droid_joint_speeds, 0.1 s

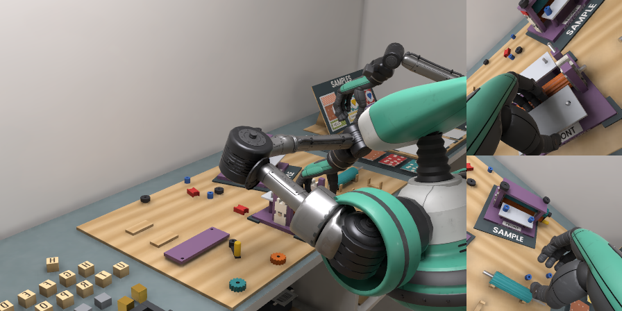R joints 148 62 -104 98 98 -75 22, 579 -261 1051, 0 0 -100, 97 25 0, 31, tips 15 24 124, 22 70 125, 4 69 125, -13 71 122, -27 72 109. L joints 127 17 -95 115 73 -95 110, 464 -46 898, 1 -2 -100, -98 -22 0, 49, tips 15 -14 124, 21 -78 126, 4 -78 125, -13 -77 121, -28 -75 109. Torso joints 124. Base. Camera -526 974 1566, 75 -56 -37, -59 -81 2

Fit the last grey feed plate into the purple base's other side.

[0.00, 0.00, 0.00, 0.00, 0.00, 0.00, 0.00, 0.68, 0.000, 0.000, 0.000, 0.000, 0.000, 0.000, 0.000, 0.000, 0.000, 0.000, 0.000, 0.000, 0.000, 0.000, 0.000, -0.04, -0.02, -0.04, 0.01, -0.05, 0.02, 0.04, 0.64, 0.000, 0.000, 0.000, 0.000, 0.000, 0.000, 0.000, 0.000, 0.000, 0.000, 0.000, 0.000, 0.000, 0.000, 0.000, 0.000, 0.000, 0.000, 0.00]
